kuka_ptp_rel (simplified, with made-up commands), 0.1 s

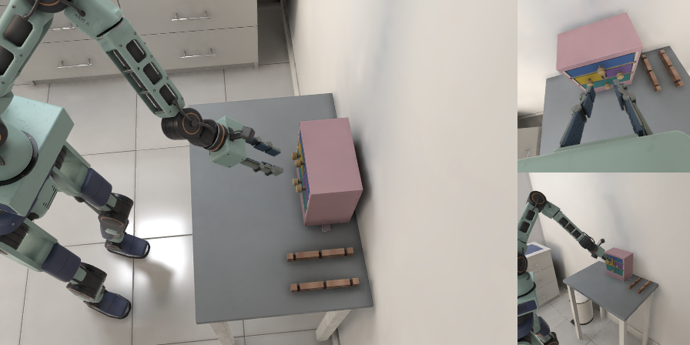R joints -53 45 -44 117 -50 -31 65, 621 200 994, 64 26 -72, 38 -93 0, 43. Torso joints 439. Base. Camera 759 -351 2073, -13 42 -90, 96 28 -1

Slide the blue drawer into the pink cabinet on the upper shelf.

PTP_REL {A1 -0.97, A2 -1.09, A3 -0.87, A4 2.01, A5 0.75, A6 -0.56, A7 -1.34}
GRIP(79.9)
